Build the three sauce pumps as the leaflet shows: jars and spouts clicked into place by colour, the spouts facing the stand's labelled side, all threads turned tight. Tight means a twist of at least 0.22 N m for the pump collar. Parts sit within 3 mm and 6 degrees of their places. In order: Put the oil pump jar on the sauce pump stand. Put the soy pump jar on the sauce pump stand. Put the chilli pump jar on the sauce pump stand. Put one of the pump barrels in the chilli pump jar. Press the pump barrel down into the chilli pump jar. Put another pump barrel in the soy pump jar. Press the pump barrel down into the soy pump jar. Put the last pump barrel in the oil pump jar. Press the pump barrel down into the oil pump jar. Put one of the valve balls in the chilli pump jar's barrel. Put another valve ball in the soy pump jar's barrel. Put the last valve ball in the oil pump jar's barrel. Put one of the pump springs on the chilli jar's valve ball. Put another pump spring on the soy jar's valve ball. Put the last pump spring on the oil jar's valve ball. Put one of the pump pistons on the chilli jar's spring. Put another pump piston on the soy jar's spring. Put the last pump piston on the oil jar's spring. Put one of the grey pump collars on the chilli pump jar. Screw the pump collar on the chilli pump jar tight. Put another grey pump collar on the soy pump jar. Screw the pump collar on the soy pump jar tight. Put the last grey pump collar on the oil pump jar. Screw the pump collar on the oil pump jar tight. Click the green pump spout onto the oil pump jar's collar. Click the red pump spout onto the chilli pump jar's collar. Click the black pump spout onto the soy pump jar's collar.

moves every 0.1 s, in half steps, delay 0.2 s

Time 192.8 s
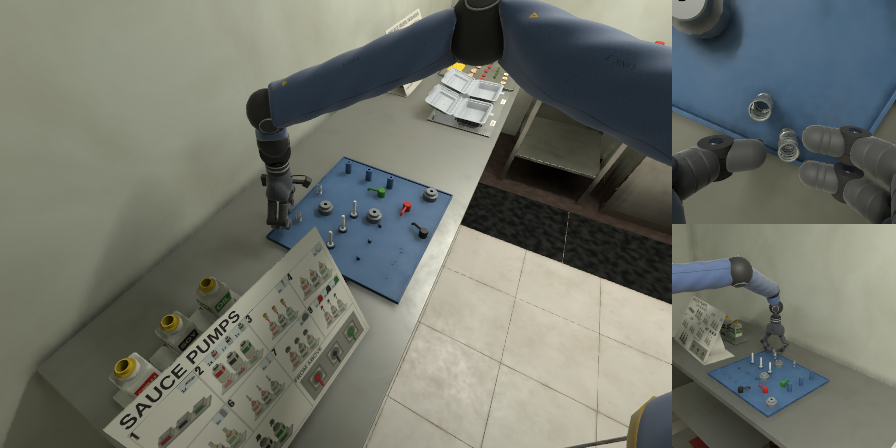C548 R464674415500600499487499401025t500475659i515523660m485523660e563542400

hold
hold
Rt500506500i500495500m500495500
hold
Rt500505500i500495500m500495500
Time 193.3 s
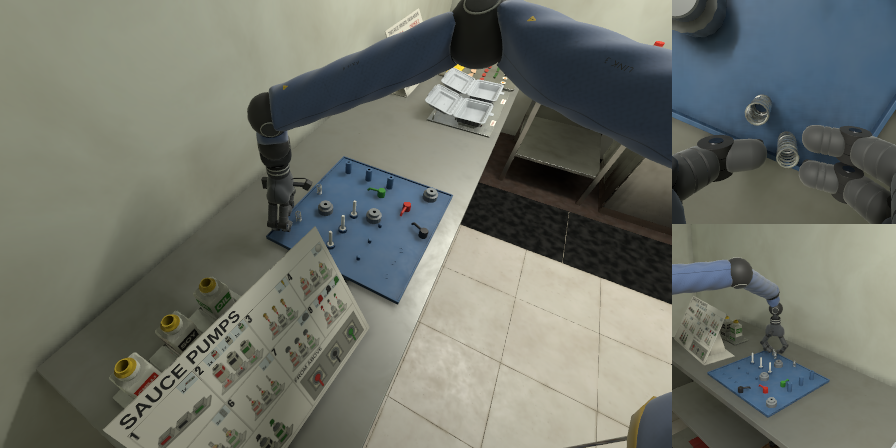C548 R463675415499600499487499401025t500475659i515523660m485523660e563542400

Rt500503500i500495500m500495500
Rt500503500i500495500m500495500
Rt500503500i500495500m500495500
Rt500504500i500495500m500495500
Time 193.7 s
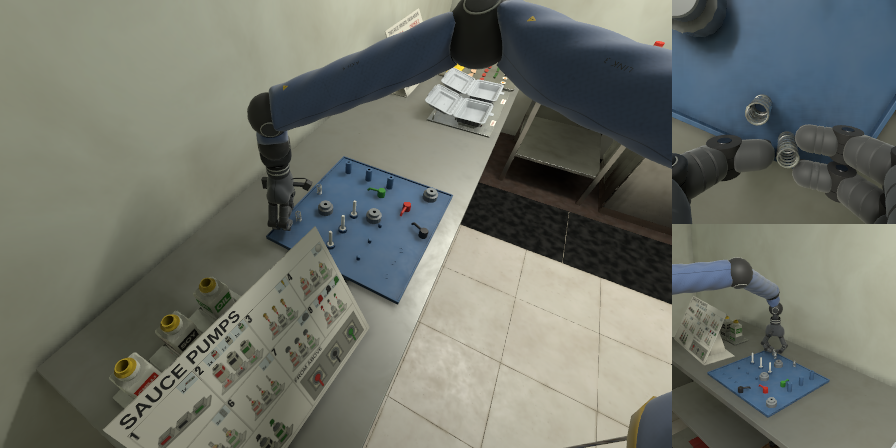C548 R463675415499600499487499401012t500482659i515516660m485516660e563542400

Rt500504500i500495500m500495500
Rt500499500i500495500m500500499
Rt500500499i500498500m500499499
R501498498t500502498i500500499m500498499
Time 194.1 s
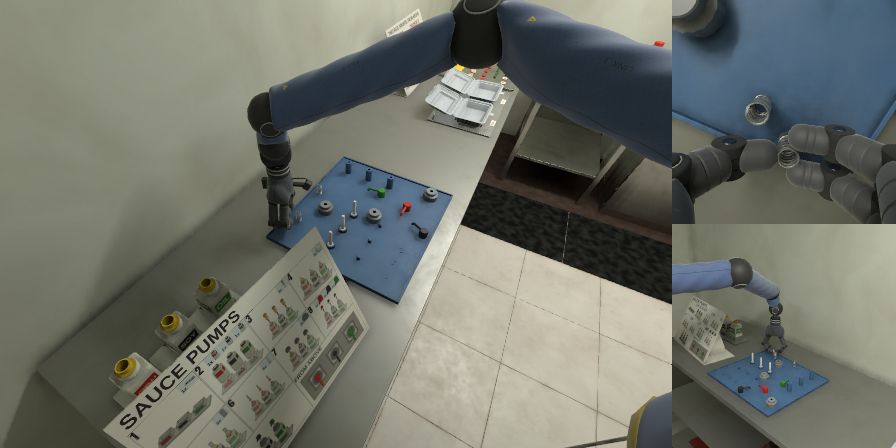C548 R463675415499600499487499401005t500485660i515511660m485512661e563542400

hold
hold
Rm500499500
hold
